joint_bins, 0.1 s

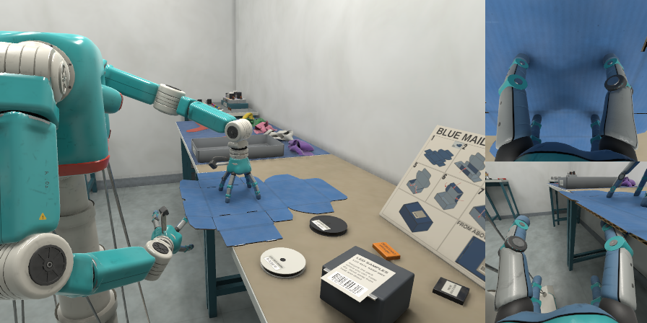R joints -6 32 -46 94 132 -28 14, 270 -68 755, 36 92 -18, 61 -38 -70, 126, tips 0 -73 123, 70 0 124, 0 72 123, -72 0 123. L joints 71 6 -76 47 74 -75 5, 507 9 812, 0 0 -100, -64 77 0, 126, tips 0 73 123, 74 0 123, 0 -73 123, -73 0 123. Torso joints 494. Base. Camera 155 -936 1229, 34 89 -29, 93 -36 0

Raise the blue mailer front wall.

134 136 122 139 126 138 141 255 128 128 128 128 128 128 128 128 128 128 128 128 128 128 128 128 128 128 128 238 128 128 128 128 128 128 128 128 128 128 128 128 128 128 128 128
